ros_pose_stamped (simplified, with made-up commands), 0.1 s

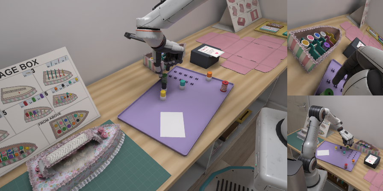R 595 -205 72, 0 -4 -100, -20 -98 4, 22, tips 21 36 176, 21 97 178, 9 61 106, -14 57 94, -31 56 84. Base. Camera 327 534 570, 36 -68 -64, -90 -42 -5
pose: {position: {x: 0.5946, y: -0.2050, z: 0.0723}, orientation: {x: 0.995, y: -0.099, z: 0.000, w: 0.020}}
gripper: {position: 0.0217}
thumb: {thumb_x: 0.0213, thumb_y: 0.0363, thumb_z: 0.1762}
index: {index_x: 0.0212, index_y: 0.0973, index_z: 0.1779}
middle: {middle_x: 0.0093, middle_y: 0.0613, middle_z: 0.1056}
ring: {ring_x: -0.0142, ring_y: 0.0572, ring_z: 0.0941}
little: {little_x: -0.0306, little_y: 0.0556, little_z: 0.0845}
base: {forward: 0.0000, left: 0.0000, turn_left: 0.000}

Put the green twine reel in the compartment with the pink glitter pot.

pose: {position: {x: 0.5938, y: -0.2060, z: 0.0596}, orientation: {x: 0.995, y: -0.099, z: 0.000, w: 0.020}}
gripper: {position: 0.0213}
thumb: {thumb_x: 0.0215, thumb_y: 0.0369, thumb_z: 0.1762}
index: {index_x: 0.0210, index_y: 0.0959, index_z: 0.1778}
middle: {middle_x: 0.0092, middle_y: 0.0615, middle_z: 0.1060}
ring: {ring_x: -0.0143, ring_y: 0.0572, ring_z: 0.0941}
little: {little_x: -0.0302, little_y: 0.0555, little_z: 0.0838}
